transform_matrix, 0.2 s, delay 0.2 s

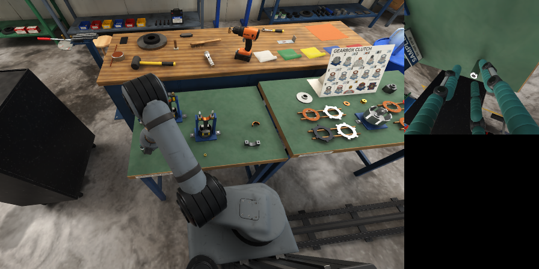R 478 394 90, 32 35 -88, -59 -65 -47, 41. Camera 10 161 858, 55 -7 -83, -12 -99 0
matrix: 0.738 -0.594 0.319 0.478 -0.674 -0.651 0.349 0.394 0.000 -0.473 -0.881 0.090; gripper: 0.041

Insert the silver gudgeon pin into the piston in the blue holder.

matrix: 0.764 -0.578 0.287 0.470 -0.645 -0.688 0.332 0.417 0.005 -0.439 -0.899 0.089
